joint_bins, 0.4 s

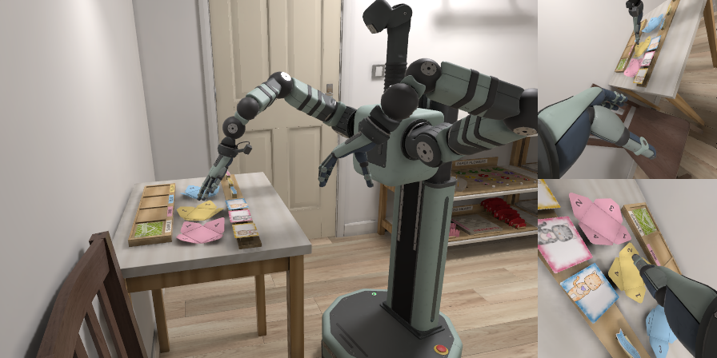R joints 124 15 49 78 57 -21 -24, 578 -133 64, -31 1 -95, 95 -4 -31, 23, tips 47 87 63, 22 118 85, 4 129 85, -15 122 82. L joints 165 66 43 109 65 -32 -80, 436 304 202, 0 -1 -100, -77 64 0, 81, tips 13 10 103, 18 -89 104, 3 -89 105, -11 -90 102. Torso joints 590. Base. Camera 909 972 476, -38 -87 -31, -91 40 -3

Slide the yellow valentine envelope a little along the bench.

115 129 125 132 118 141 133 74 128 128 128 128 128 128 128 128 128 128 128 128 128 128 128 128 128 128 128 255 128 128 128 128 128 128 128 128 128 128 128 128 128 128 128 128
